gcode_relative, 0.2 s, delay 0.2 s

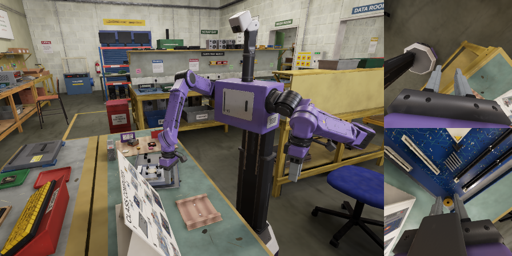R 549 -52 30, 0 0 -100, -92 -39 0, 29. L 329 420 175, 0 0 -100, 99 17 0, 33. Base. Camera 1037 675 599, -62 -71 -34, -75 66 -2

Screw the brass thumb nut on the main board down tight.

T1 G91 G1 X0.2 Y0.4 Z-0.6 A0.0 B0.0 C23.9 S29.3
